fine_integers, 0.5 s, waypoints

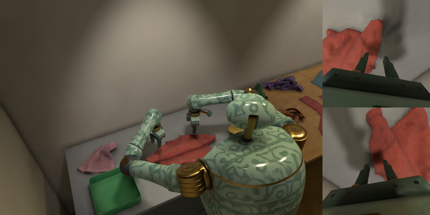R 545 -25 87, 0 0 -100, -92 40 0, 40. L 535 224 90, 1 0 -100, 92 39 1, 42. Base. Camera -376 512 1152, 72 -26 -64, -39 -92 -6
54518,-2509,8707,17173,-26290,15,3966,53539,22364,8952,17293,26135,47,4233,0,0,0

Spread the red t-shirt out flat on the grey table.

53791,-1660,3207,16206,-26862,4,3413,53416,20788,3452,17313,26126,42,3421,-1,16,-1
